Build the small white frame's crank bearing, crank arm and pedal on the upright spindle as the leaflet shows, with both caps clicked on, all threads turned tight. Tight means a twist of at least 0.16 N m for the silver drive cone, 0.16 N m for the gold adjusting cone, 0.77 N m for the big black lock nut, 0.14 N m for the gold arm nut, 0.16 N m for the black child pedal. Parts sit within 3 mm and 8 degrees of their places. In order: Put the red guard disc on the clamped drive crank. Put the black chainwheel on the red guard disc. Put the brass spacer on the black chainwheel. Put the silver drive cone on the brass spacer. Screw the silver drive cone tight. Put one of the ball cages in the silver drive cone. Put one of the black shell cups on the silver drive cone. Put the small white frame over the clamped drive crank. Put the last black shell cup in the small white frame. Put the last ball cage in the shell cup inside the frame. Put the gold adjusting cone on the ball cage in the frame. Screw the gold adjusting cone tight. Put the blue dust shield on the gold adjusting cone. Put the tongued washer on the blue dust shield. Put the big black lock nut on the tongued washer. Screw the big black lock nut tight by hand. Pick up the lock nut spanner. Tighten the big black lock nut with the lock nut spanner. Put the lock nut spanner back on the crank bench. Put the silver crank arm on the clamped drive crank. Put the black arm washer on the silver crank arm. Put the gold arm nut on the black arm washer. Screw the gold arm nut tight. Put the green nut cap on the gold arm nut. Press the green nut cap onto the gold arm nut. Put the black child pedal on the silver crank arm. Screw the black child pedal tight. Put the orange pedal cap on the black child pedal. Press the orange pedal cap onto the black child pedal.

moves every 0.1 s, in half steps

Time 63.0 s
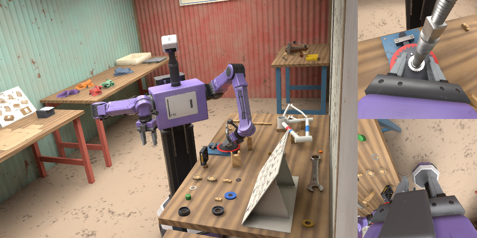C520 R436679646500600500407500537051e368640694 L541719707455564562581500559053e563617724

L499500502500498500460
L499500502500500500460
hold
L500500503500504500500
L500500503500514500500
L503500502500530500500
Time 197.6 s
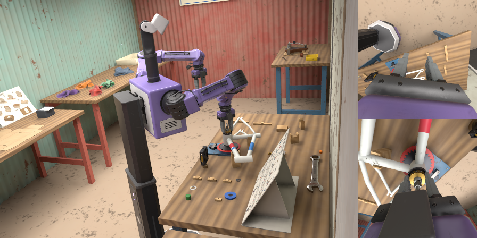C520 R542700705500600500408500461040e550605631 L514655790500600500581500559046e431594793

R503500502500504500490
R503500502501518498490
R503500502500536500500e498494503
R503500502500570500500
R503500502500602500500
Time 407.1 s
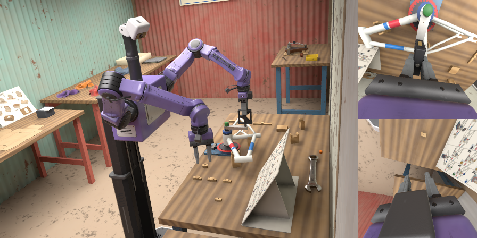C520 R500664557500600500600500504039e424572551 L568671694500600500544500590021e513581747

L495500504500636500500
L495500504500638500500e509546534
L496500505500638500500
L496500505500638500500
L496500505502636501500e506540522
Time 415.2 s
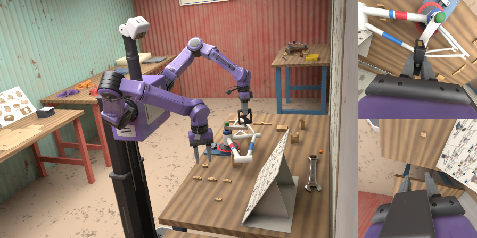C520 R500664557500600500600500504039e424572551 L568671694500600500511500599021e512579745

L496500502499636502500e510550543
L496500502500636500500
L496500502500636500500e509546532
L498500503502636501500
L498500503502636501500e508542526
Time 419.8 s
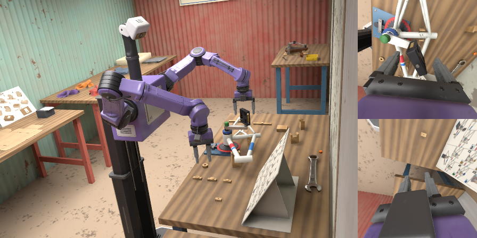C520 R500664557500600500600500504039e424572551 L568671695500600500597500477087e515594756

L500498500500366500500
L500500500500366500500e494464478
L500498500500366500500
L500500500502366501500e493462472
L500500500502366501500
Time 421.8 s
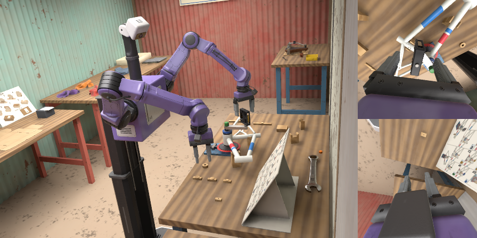C520 R500664557500600500600500504039e424572551 L568671695500600500407500463076e506565722

L500500500500500500460
L500500500500500500460
L499500502500500500464
hold
L499500502500510500500
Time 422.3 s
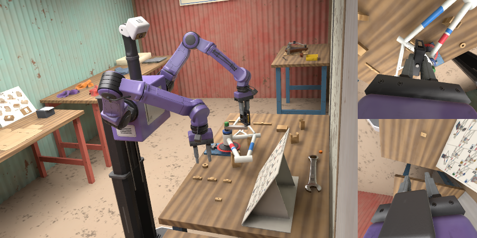C520 R500664557500600500600500504039e424572551 L568671695500600499407500463021e506565722

L499500502500526500500
L499500502500554500500
L497500500500586500500e510514543
L497500500500614500500
L497500500500628500500e516530565
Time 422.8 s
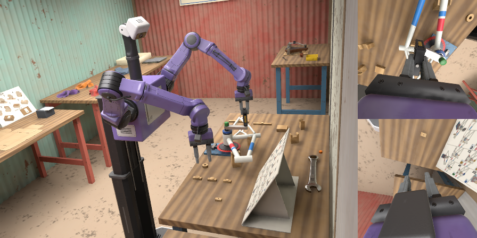C520 R500664557500600500600500504039e424572551 L568671695500600500403500523021e508567728

L497500500500634500500
L497500500500636500500e516542565
L497500500500636500500
L497500500499636502500e515546559
L496500502499636502500
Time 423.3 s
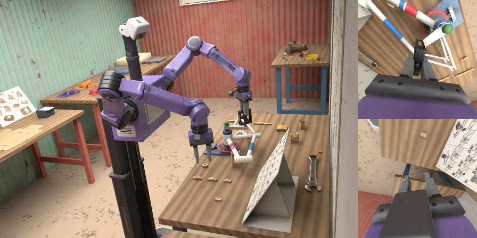C520 R500664557500600500600500504039e424572551 L568671695500600500476500597021e511576742

L496500502499636502500e512548550
L496500502499636502500
L496500502499636502500e510550540
L496500502500636500500
L496500502500636500500e508544529
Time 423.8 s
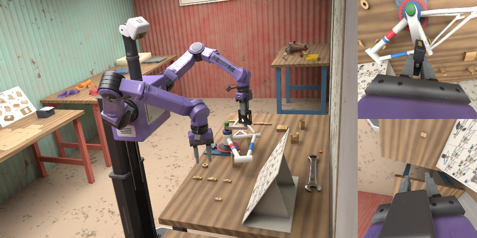C520 R500664557500600500600500504039e424572551 L568671694500600500567500574021e514587752

L496500502500636500500
L498500503500638500500e507542523
L498500503500638500500
L498500503500636500500
L498500503500636500500e505532514
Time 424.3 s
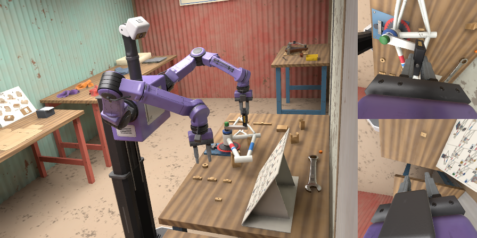C520 R500664557500600500600500504039e424572551 L568671694500600500593500463021e515595757

L498500503500636500500
L498500503500636500500
L499500502500636500500e503528510
L499500502500638500500
L499500502500638500500
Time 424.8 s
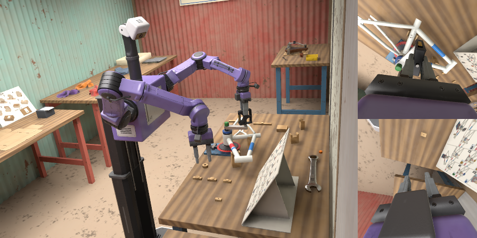C520 R500664557500600500600500504039e424572551 L568671695500600500520500402021e516602759

L499500502500636500500
L499500502500636500500
L499500502500634500500e502526507
L499500502500630500500
L499500502500612500500
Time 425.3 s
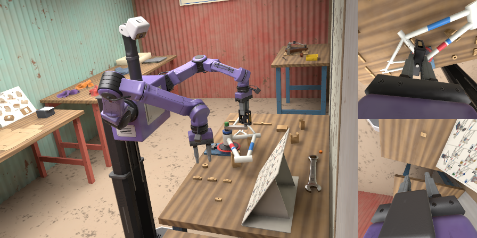C520 R500664557500600500600500504039e424572551 L568671695500600500417500444021e516606761

L497500500500582500500
L497500500500550500500
L497500500500524500500
hold
hold
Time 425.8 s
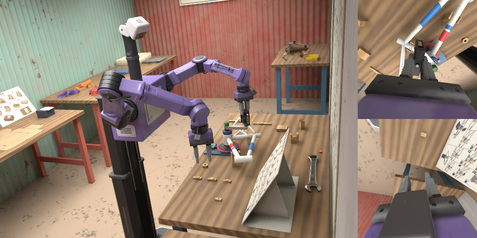C520 R500664557500600500600500504039e424572551 L568671695500600500404500472021e516608761

hold
L497500500500498500540
L497500500500498500540
L497500500500498500540
L500498500500500500530
hold
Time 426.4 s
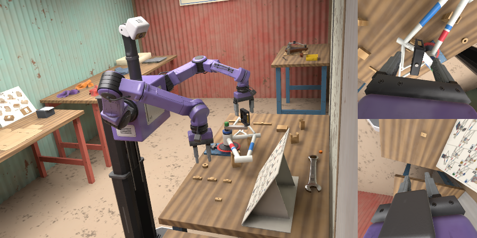C520 R500664557500600500600500504039e424572551 L567671695500600500404500472087e516608761

hold
L500500500500490500500
L500500500500476500500
L500500500500448500500
L500500500500414500500
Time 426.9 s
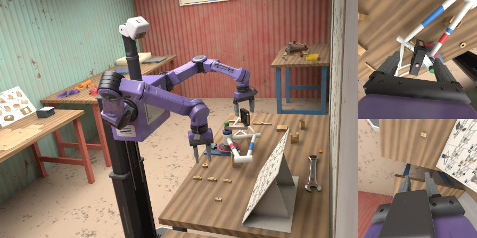C520 R500664557500600500600500504039e424572551 L568671695500600500409500458087e516607761

L500500500500388500500
L498500499500374500500e498490499
L498500499500368500500
L500500500500366500500
L500498500500366500500
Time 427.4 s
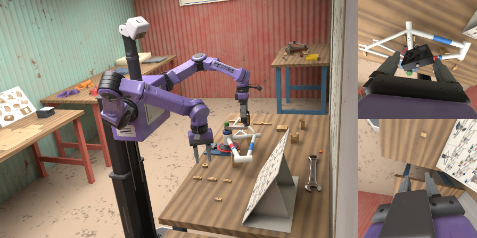C520 R500664557500600500600500504039e424572551 L568672695500600500485500401087e516603760

L500498500500366500500
L500500500500366500500e499478492
L500500500502366501500
L500500500502366501500e499478489
L500498500500366500500
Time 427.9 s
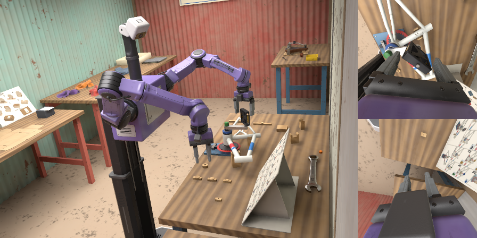C520 R500664557500600500600500504039e424572551 L568671695500600500580500440087e516598758

L500500500500366500500
L499500502500366500500e497468485
L499500502502366501500
L500498500502366501500e496468482
L500498500500366500500
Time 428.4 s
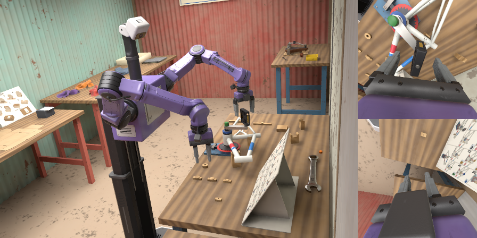C520 R500664557500600500600500504039e424572551 L568672695500600500594500533087e515590754

L500500500500366500500
L498500499500366500500e492460471
L498500499500366500500
L500500500500366500500e491460466
L500498500500366500500
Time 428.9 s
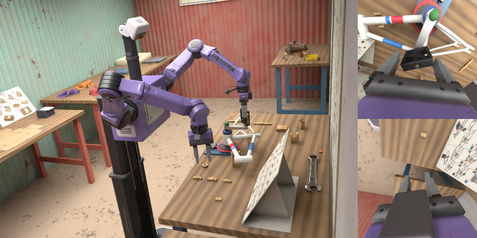C520 R500664557500600500600500504039e424572552 L567672695500600500504500600087e513581747

L500498500500366500500e490458454
L500500500500366500500
L500500500500366500500e487462447
L500500500500366500500
L500498500500368500500e487466442
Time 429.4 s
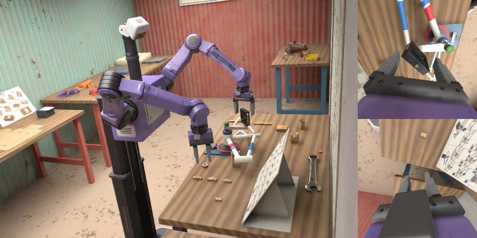C520 R500664557500600500600500504039e424572552 L568672695500600500414500550087e510571735

L500498500500372500500
L500498500500392500500
L500500500500420500500e492486461
L500500500500452500500
L499500502500478500500
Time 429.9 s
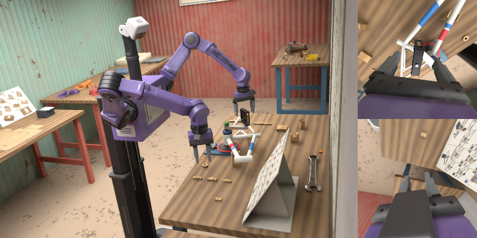C520 R500664557500600500600500504039e424572551 L568671694500600499403500475087e507566724

L500500503500494500460
L500500500500500500460
L500500500500500500460
L498500499500500500460
L500500500500500500470
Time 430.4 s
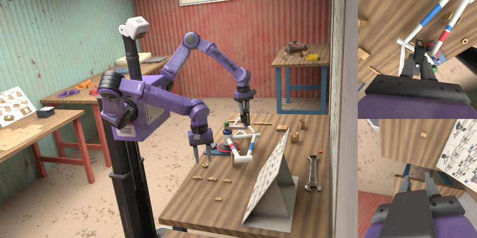C520 R500664557500600500600500504039e424572551 L568671695500600500404500471021e507566724

hold
L497500500500510500500
L497500500500526500500
L497500500500554500500
L497500500500588500500e510520546
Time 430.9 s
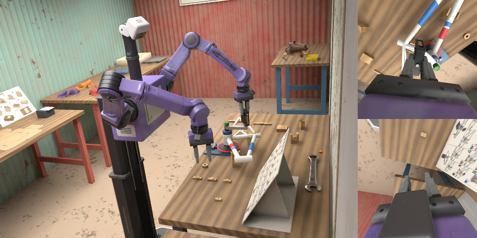C520 R500664557500600500600500504039e424572551 L568671695500600500401500487021e507566726

L497500500500614500500
L497500500500628500500e517534566
L497500500500636500500
L497500500500638500500e517544563
L497500500499638502500
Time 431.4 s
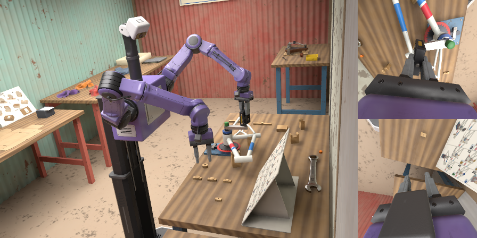C520 R500664557500600500600500504039e424572551 L568671695500600500427500568021e511574739

L497500500499638502500e513548555
L496500502499638502500
L496500502499638502500e512550547
L496500502500638500500
L496500502500638500500e509548537
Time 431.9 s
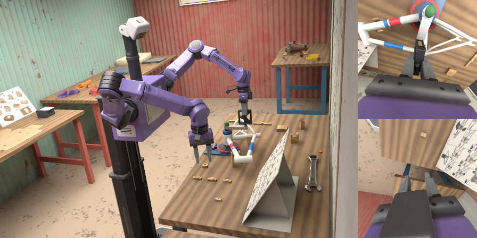C520 R500664557500600500600500504039e424572551 L568672694500600500538500593021e513584750

L496500502500638500500
L495500504502638501500e507544528
L496500505502638501500
L496500505502636501500
L496500505502620501500
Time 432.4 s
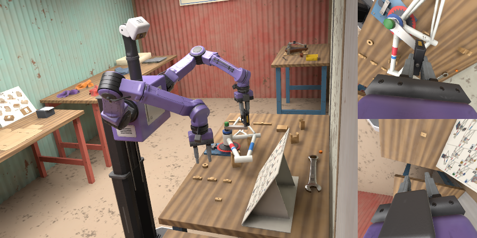C520 R500664557500600500600500504039e424572551 L568672694500600500600500508021e515593756

L498500506502594501500e503524512
L498500506502562501500
L500500507500536500500
L500500507500518500500
L501500508500512500500
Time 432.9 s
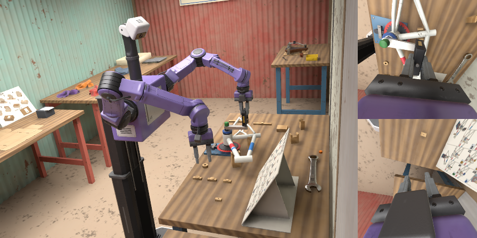C520 R500664557500600500600500504039e424572551 L568672694500600500593500463021e515597757

hold
L501500508500506500500
hold
hold
L501500508500506500519
hold
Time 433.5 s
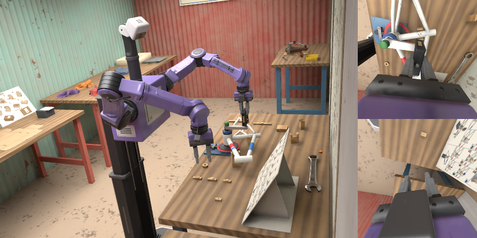C520 R500664557500600500600500504039e424572551 L568672695500600500592500460036e515597758

L499500504500504500500
hold
R502500497500498500496 L500498497
R516498489496492499500 L500484497
R535494481488484499500 L499468502
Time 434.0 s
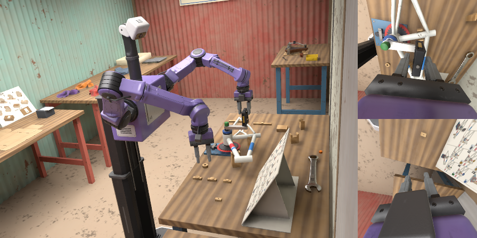C520 R501664557500600499600500506035e425572552 L568671695500600500591500459040e515597758

R567488465477470497500 L501446508500496500500
R599482450469456494500 L500438520500488500500
R623478438463446489500 L503454545500468500500
R632474432461442485500 L502486570500448500500e468514546
R637472433460442480500 L502508587500436503500e467532553
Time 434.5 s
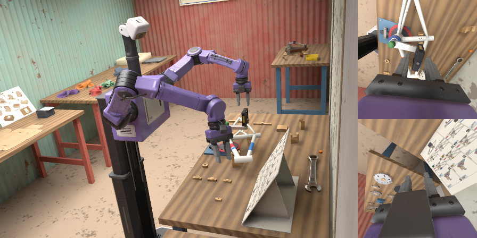C520 R520661547507598480594500535035e440575556 L568661701501600500596499471040e510595763

R637470436463440476500 L499518590500436503500e466536552
R636472438465442473500 L501516574502448501500
R626474440469446474500 L500512550503464500500
R600478451477458477500 L499506524503482500500
R568486467483470482500e514530488
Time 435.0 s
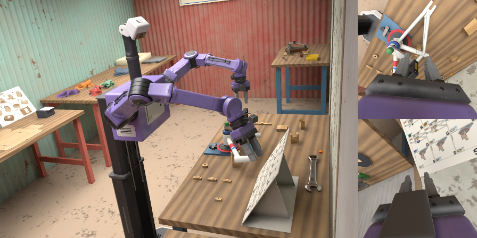C520 R552654532538585465567500574035e450584555 L568664718500600500599500513040e504601771

R536490482491484488500 L500500500500498500500
hold
R503496500
hold
hold
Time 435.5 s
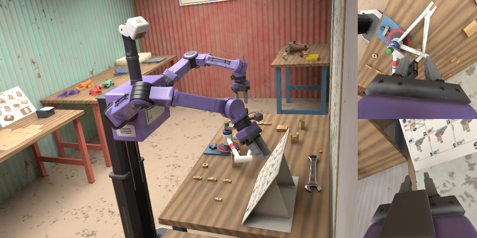C520 R557653530545582465562500579035e451586554 L568664718500600500599500514040e504601771

hold
B503500506
B507500516
L502500501 B513500529
R508502503500498500500 L502502504 B518501541
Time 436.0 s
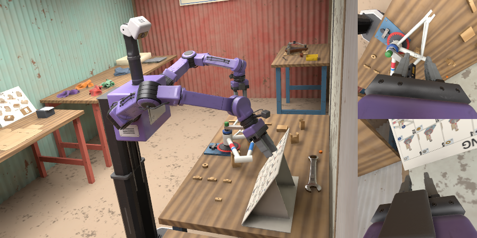C520 R567653536547582467557500582035e458586555 L568663725500600500598500519040e502601774

B523501551
R506502505 B527501559
B530502566
R500500503 L500500503 B533502573
B535502576
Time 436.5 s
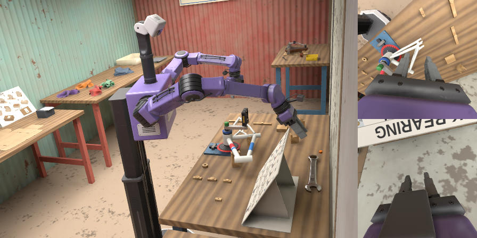C520 R610653571554582480535500594035e497586562 L565664754500600500591500542040e490601786

B536503578
B536503581
B535503577
B533503572
B531502568
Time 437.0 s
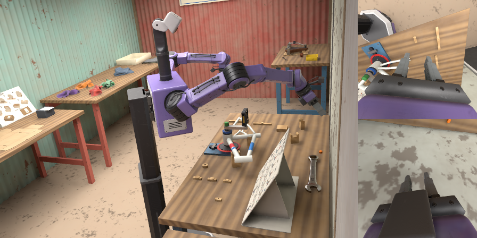C520 R648653626557582496507500600035e543586584 L552664788500600500575500566040e471601797

B528502561
B525502553
L500498497 B520501544
R498498496 B515501532
B510501522
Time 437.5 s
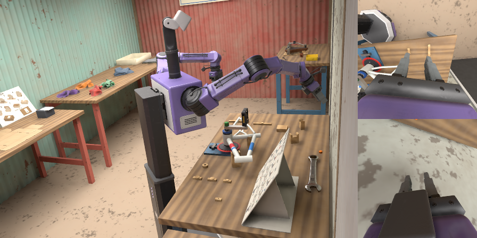C520 R663653661557582506490500600035e567586605 L541664806500600500563500578040e458601800

L499496494 B505501511
R498498493 L501498496
hold
hold
hold
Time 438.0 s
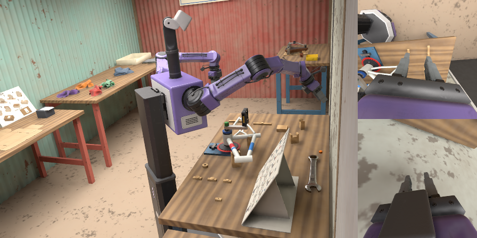C520 R663653662557582506489500599035e570586607 L541664806500600500562500578040e458601800

hold
R500516503 B500500500
R499534502
R499568502
R501594506
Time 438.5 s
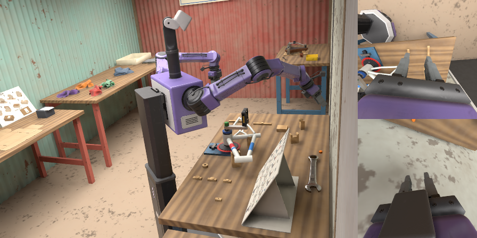C520 R663659663557582506489500599035e571588608 L541664806500600500562500578040e457601800

R500616507
R500624510500498500500e524552528
R498626509e523558530
R498626509e522564534
R498624509e518566539
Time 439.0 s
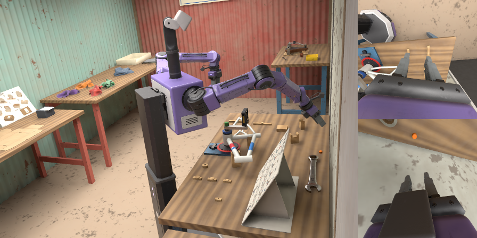C520 R663690665557582506489500599035e576600615 L541664806500600500562500578040e457601800

R498626509500498500500e515574537
R498622509
R500614507
R501588506
R500560503
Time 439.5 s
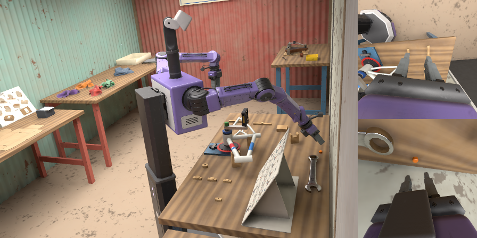C520 R663716667556582507488500599035e578617624 L541664806500600500562500578040e457601800

R500530503
hold
hold
hold
R501504498
R504512498
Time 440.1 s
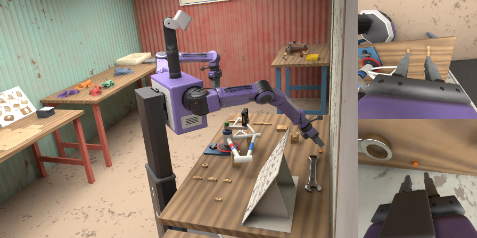C520 R663718667557582507488500599035e578621625 L541664806500600500562500578040e457601800

R507524498
R511532499
R513540500
R513540500
R508532499
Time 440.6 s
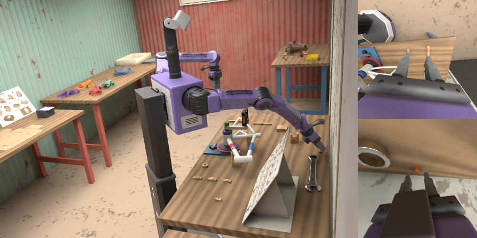C520 R665725667557582507488500599035e577630628 L541664806500600500562500578040e457601800

R506520499
R503510500
hold
hold
hold
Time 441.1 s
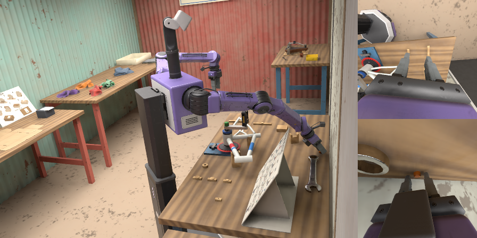C520 R666729667557582507488500599035e576634629 L541664806500600500562500578040e457601800

R500500500500500497465
hold
R500498500500500500500
hold
hold
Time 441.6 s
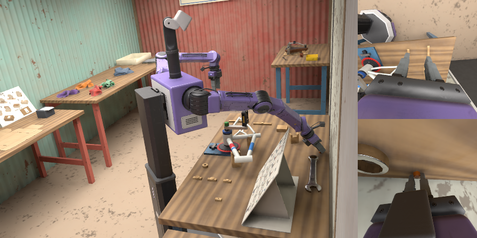C520 R666728667557582507487500599017e576633629 L541664806500600500562500578040e457601800

hold
hold
R500488500
R496472502500502500500
R481452505500518500500e506436502
R460436510500538500500e504414518
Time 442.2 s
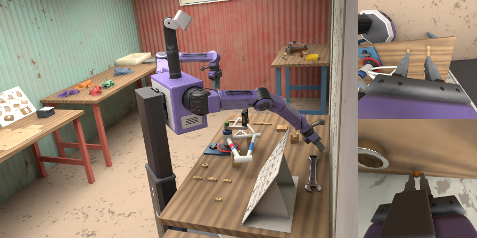C520 R665724667557582505491500600017e577628628 L541664806500600500562500578040e457601800

R431426515500566500500e493404542
R407418520500586500500e483408558
R390418522499600502500
R385418523497604500500
R381420525499604502500
